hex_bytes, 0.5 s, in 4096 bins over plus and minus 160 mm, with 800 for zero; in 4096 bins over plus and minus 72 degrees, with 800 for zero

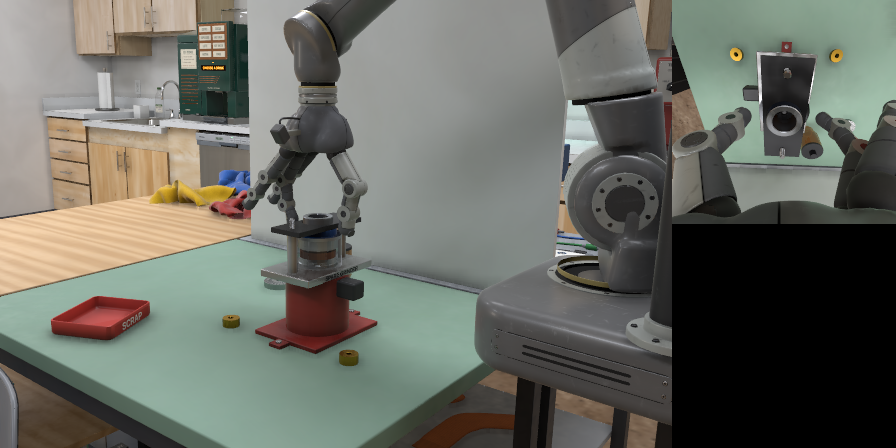R -26 225 1063, 1 100 0, -78 1 63, 89, tips 0 -57 176, 30 125 157, 0 55 178, -30 125 156. Camera 415, 0 22 98, 100 -1 0

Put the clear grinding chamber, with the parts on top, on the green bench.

8007FA9428008008009D78008B0804800800800800747803800800800
